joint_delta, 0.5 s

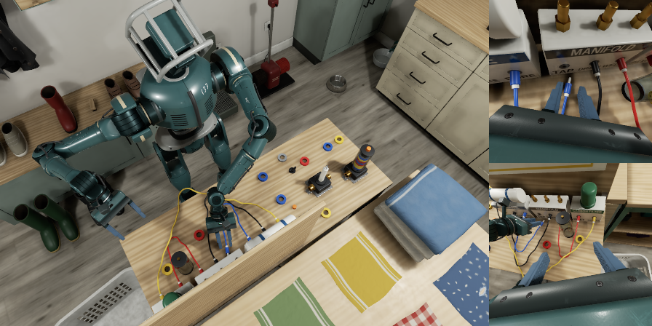R joints 128 112 -107 132 -91 72 4, 368 -394 268, 61 20 -77, 32 -95 0, 84. L joints 88 -10 -121 72 -129 47 87, 542 -150 55, 60 -24 -76, -38 -92 -1, 29. Torso joints 482. Base. Camera 862 -261 1264, -42 27 -87, 57 82 -1

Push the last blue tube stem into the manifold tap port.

R500500500500500499500500 L478499493473491475490500 B500500500
